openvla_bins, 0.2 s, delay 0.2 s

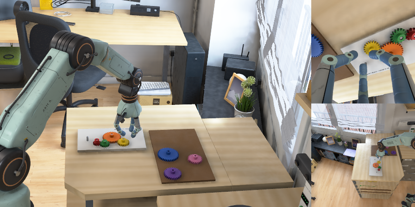R -103 111 1733, -3 85 53, -69 -40 60, 27, tips 0 -21 147, 19 11 146, -18 11 146. Base. Camera 1042, 6 -87 -50

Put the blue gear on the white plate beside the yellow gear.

160 134 119 127 122 124 49 128 128 128 128 128 128 128 128 128 128 128 128
